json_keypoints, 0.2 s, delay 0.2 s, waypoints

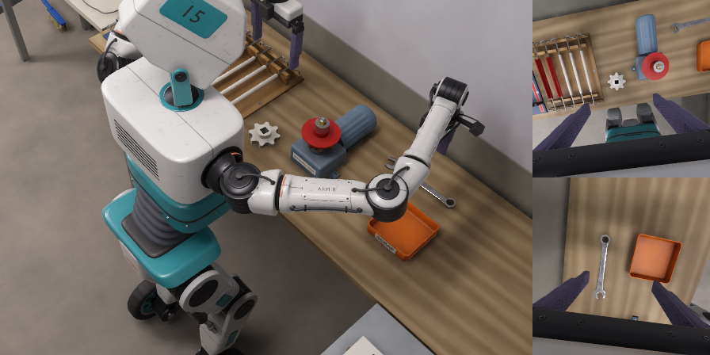R 528 -401 170, 0 0 -100, -100 -8 0, 128. L 373 18 359, 0 0 -100, 0 -100 0, 128. Base. Camera -497 -899 1495, 41 44 -80, 75 -66 2
{"right": {"points": [528.2, -400.7, 289.5, 601.6, -394.6, 169.3, 454.1, -406.6, 169.7]}, "left": {"points": [372.5, 18.0, 478.5, 372.5, -55.9, 358.5, 372.5, 92.1, 358.6]}, "base": [0.0, 0.0, 0.000]}

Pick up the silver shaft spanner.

{"right": {"points": [548.6, -403.1, 265.4, 602.2, -398.4, 145.3, 494.5, -407.3, 145.6]}, "left": {"points": [385.8, 13.8, 454.1, 385.9, -42.1, 334.1, 385.9, 69.9, 334.1]}}
